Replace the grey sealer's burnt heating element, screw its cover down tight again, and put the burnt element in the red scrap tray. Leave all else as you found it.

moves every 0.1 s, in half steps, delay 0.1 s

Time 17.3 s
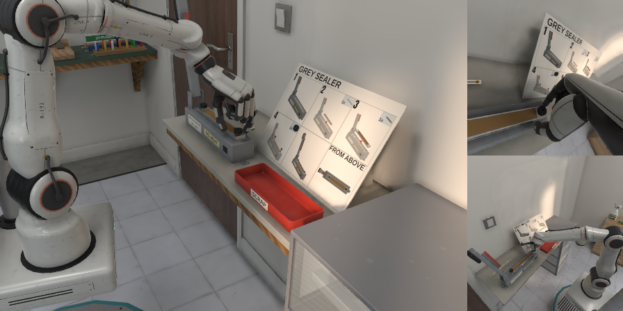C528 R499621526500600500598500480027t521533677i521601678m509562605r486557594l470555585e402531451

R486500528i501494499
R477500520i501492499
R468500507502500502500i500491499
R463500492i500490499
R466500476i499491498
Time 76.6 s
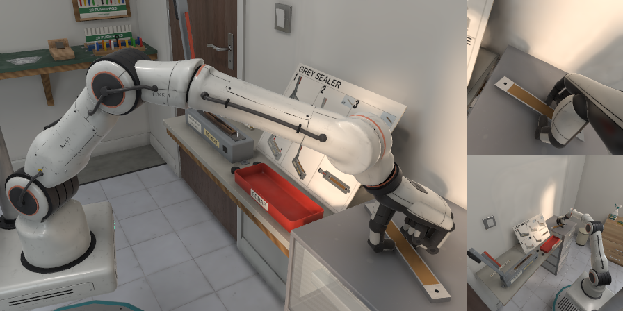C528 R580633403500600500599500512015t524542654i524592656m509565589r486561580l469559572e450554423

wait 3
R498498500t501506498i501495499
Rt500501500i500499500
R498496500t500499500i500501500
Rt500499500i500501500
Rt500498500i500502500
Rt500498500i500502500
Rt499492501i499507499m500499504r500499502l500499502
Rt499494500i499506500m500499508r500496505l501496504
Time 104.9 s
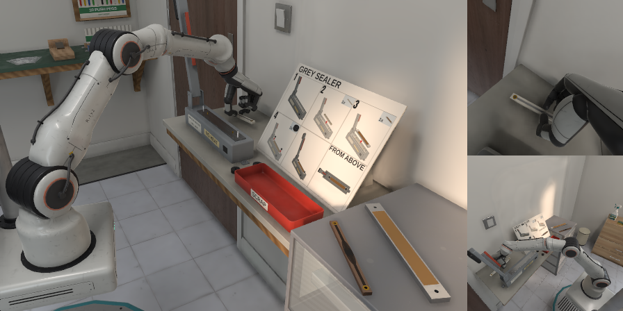C528 R505643599490599500585509552002t524547656i526578658m510563593r486560583l469558575e429557494

R516504475500502500500
R520506465500504502500t502515493i503486492m500501498r500501498l500501498
R523504460
R523502458502504502500
R523500458t502516492m500500498r499500499l500500499
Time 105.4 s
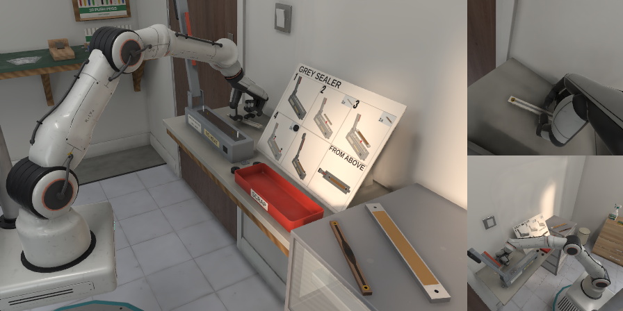C528 R510645591489599500586510551002t524547656i527578658m510564591r486561581l469559573e430555490

R521500461500502502500
R515500466
R511498476500502500500
R508498483
R502498490498502500500
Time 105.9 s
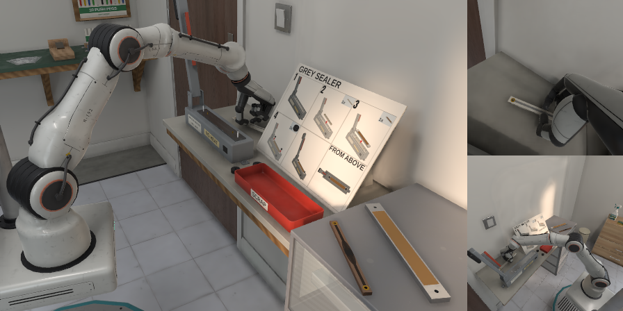C528 R515645583487599501587511549002t524548656i527578658m510564589r485561580l468559572e431553486

hold
hold
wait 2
R498500498t503516493r500501499
R500502498
R500504498
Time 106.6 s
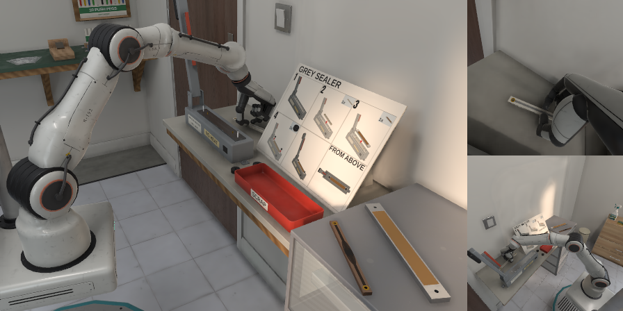C528 R515645582487599500587511548002t524548656i527578658m510564589r485561580l468559572e431553486

R498502498
R498502498
R498502498
R498502498
R498502498t504516492
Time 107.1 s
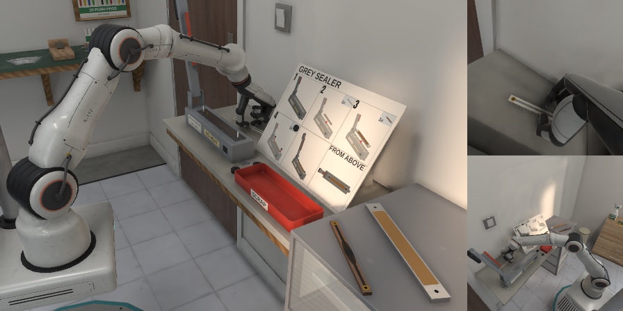C528 R515647582487599500587511548002t524548656i527578658m510564589r485561579l468559572e432553486

R498498498
hold
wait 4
Rt503513494i501489494
R500498498502500500500t501505498i500496498
Rt500499500i500501500
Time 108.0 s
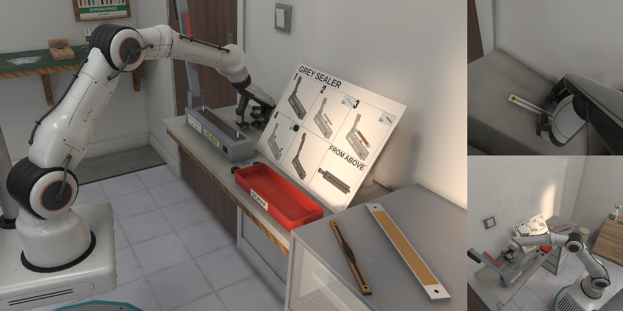C528 R515647582487599500587511548002t524548656i527578658m510564589r485561579l468559572e432553486

hold
Rt500498500i500502500
Rt500497500i500503500
Rt500495500i499506500m500499502r500499501l500499501
R498496498t500493499i498511499m500499508r500498506l501498505
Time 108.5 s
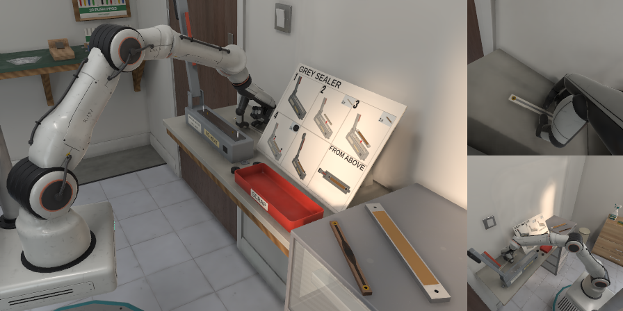C528 R515647582487599501587511548006t524545656i527581658m510564589r485561579l468559572e432553486

Rt500497499m499499508r500498505l501498504
Rt501501499i499505499m499500509r500498508l501498507
Ri499501500m500500508r500500505l501500505
Rm500499507r500501505l501500504
Rm500500503r500500503l501500502
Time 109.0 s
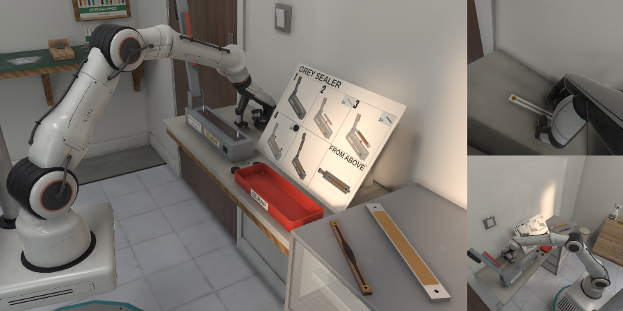C528 R515647582487599501587511548013t525542654i525591657m509562602r486559589l469557581e432553486

R498492498500498498500m500500502r500500503l500500502
R497488497501496494500r500499502l500500502
R494486499504492491500r500499502
R490488498506490489500l501499501
R492488498506490489500r500499501l501499501
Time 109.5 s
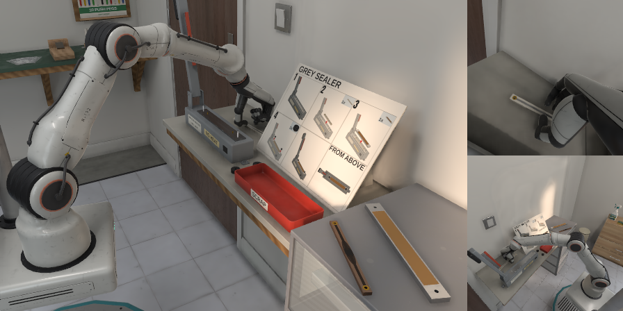C528 R515645582492600502585506552012t525543654i525591657m509562605r486558593l469556584e430551484

R495490497504492491500
hold
hold
hold
hold
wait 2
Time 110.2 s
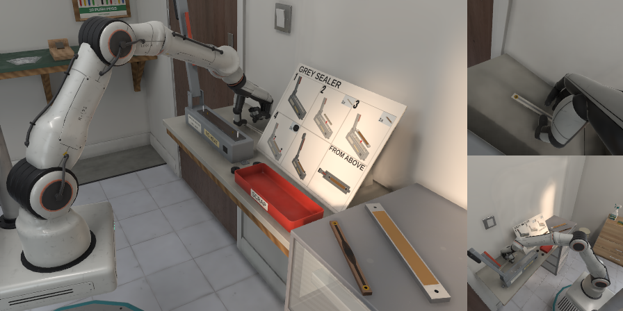C528 R514644582497600504583500556012t525543654i525591657m509562605r486557594l470555585e428549482

R498498500
R498504500
R498512498
R498514498
R498512498
R498510498
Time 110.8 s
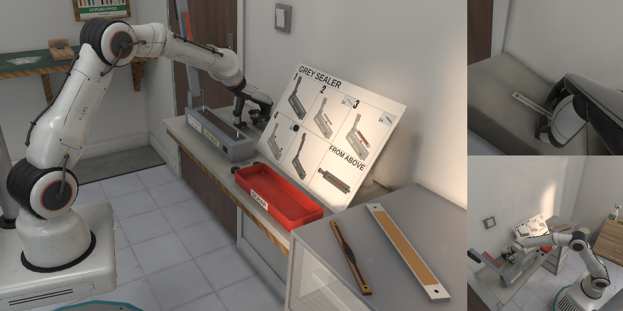C528 R514647582497600504583500556012t525543654i525591657m509562605r486557594l470555585e428549482

R498510498
hold
hold
Rt500502500i500497500
Rt500505500i501495500
hold
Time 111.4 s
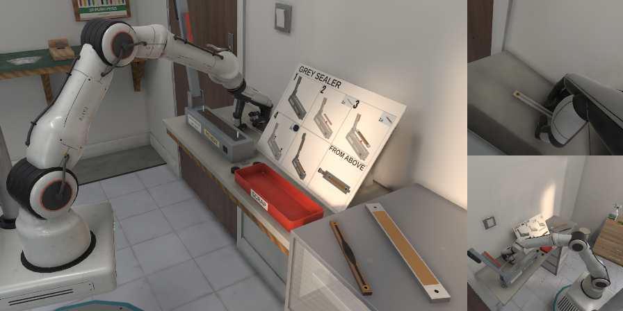C528 R514648582497600504583500556010t525544654i525589656m509562605r486557594l470555585e429550483

Ri501496500
Rt500502500i500496500
Rt500502500i500496500
Rt500503501i500496501
Rt500500499i500499500
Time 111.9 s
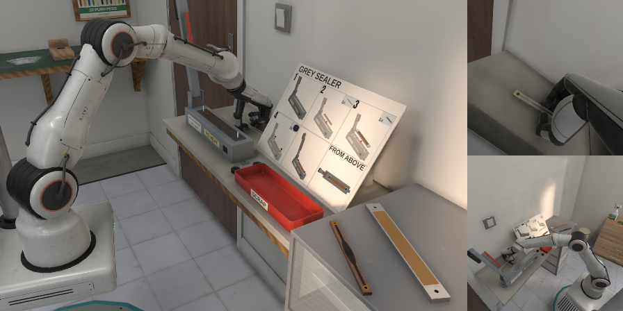C528 R514649582497600504583500556003t525548654i526583656m509562605r486557594l470555585e429550483

Rt501505497i501495497m500500497r500500497l500501497
Rt501510494i502490494m500499495r500500496l501500496
Rt501512495i502489495r500500496l501501496
Rt501512495i502489495m500500495r500500496l501501496
Rm500500495r500500496
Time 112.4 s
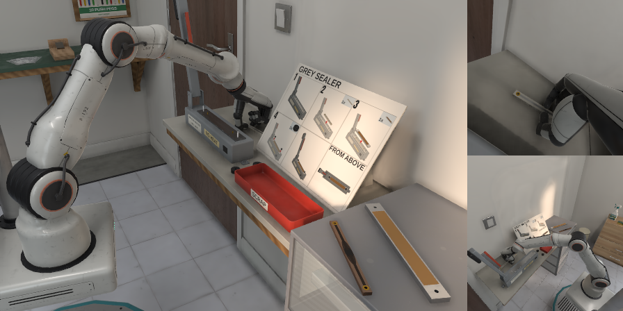C528 R514649582497600504583500556000t525550654i526581656m509561600r486557589l470556580e429550483

Ri502488495m500500496r500501496l501501497
Rt501512495m500500496r500501496l500501497
Rm500500496r500501496l500501497
R498496498m500500496r500501496l500501497
R498492498m500501497l500501497
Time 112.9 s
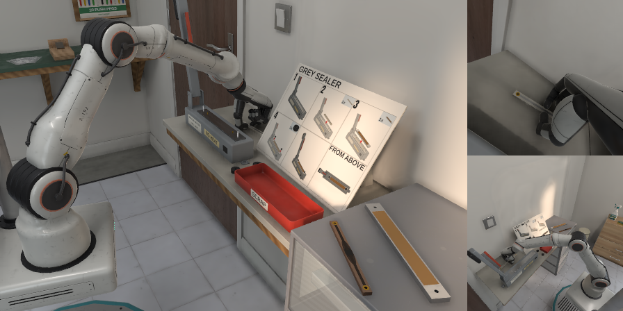C528 R514649582497600504583500556000t525550654i526581656m509561593r486558583l470558575e429550483

R498486498t501513494i502489494m500502498r499502498
R500482498
R500480498m500502498r499502498
R498480498
R498478498
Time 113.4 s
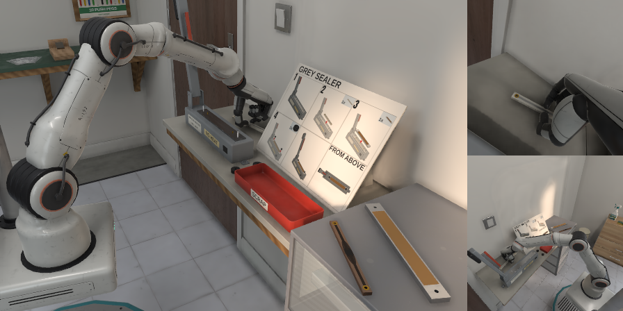C528 R514645582497600504583500556002t524550654i526581656m509564589r485560580l469559572e428549482

R498480498
hold
hold
R500496500
hold
